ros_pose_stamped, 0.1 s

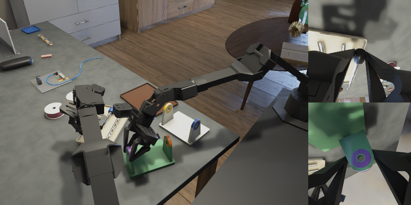R 408 133 73, 13 61 -78, -87 44 20, 50. L 616 143 55, 30 -5 -95, 89 36 27, 23. Camera -17 529 697, 51 -62 -60, -77 -63 0
right_pose: {position: {x: 0.4082, y: 0.1326, z: 0.0733}, orientation: {x: -0.465, y: 0.822, z: 0.247, w: 0.218}}
right_gripper: {position: 0.0500}
left_pose: {position: {x: 0.6162, y: 0.1427, z: 0.0552}, orientation: {x: 0.562, y: 0.812, z: 0.066, w: 0.142}}
left_gripper: {position: 0.0229}

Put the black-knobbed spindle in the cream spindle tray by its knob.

right_pose: {position: {x: 0.4079, y: 0.1324, z: 0.0731}, orientation: {x: -0.466, y: 0.822, z: 0.246, w: 0.217}}
right_gripper: {position: 0.0400}
left_pose: {position: {x: 0.6190, y: 0.1428, z: 0.0548}, orientation: {x: 0.564, y: 0.810, z: 0.072, w: 0.143}}
left_gripper: {position: 0.0128}
